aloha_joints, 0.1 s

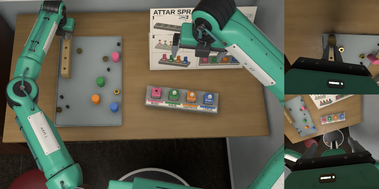R joints 143 15 -98 69 -42 112 -120, 490 -45 562, 0 1 -100, 0 -100 -1, 110. L joints 98 39 -113 48 106 -82 5, 758 473 82, -1 1 -100, -1 -100 -1, 16. Torso joints 523. Base. Camera 101 60 1344, 32 3 -95, 11 -99 0
[1.717, 0.689, -1.966, 0.837, 1.853, -1.430, 0.090, 0.14, 2.503, 0.260, -1.716, 1.209, -0.739, 1.957, -2.086, 1.00, 0.523, 0.000, 0.000, 0.000]

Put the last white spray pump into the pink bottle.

[1.717, 0.689, -1.966, 0.837, 1.854, -1.430, 0.090, 0.06, 2.503, 0.260, -1.716, 1.208, -0.739, 1.957, -2.086, 1.00, 0.523, 0.000, 0.000, 0.000]
